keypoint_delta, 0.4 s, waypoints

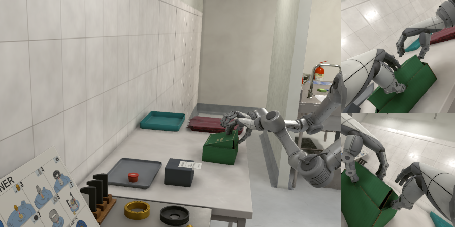R 322 503 1811, -68 65 -33, -62 -76 -22, 54, tips 12 10 133, 25 80 135, 7 80 135, -11 81 131. L 346 515 1718, -39 86 31, 68 50 -54, 51, tips 13 -18 135, 25 -86 136, 7 -85 136, -11 -85 131. Base. Camera 626, 1 23 97, 100 -4 0

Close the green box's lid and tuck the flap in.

R507475527503504502497497500t500495500i500500500m500500500r500500500 L488507514542506465539539469t500500499i500502500r500500500 B500500500
